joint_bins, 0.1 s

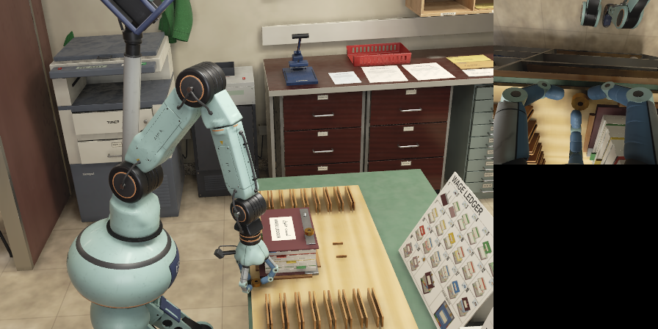R joints 27 24 133 17 15 -106, 287 -161 24, 1 0 -100, 45 89 0, 39, tips 0 -27 132, 24 14 133, -24 14 133. Torso joints 241. Base. Camera 296 -1515 1058, 0 90 -44, 100 -2 -5

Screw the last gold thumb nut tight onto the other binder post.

127 130 128 131 126 126 71 128 128 128 128 128 128 128 128 128 128 128 128 128
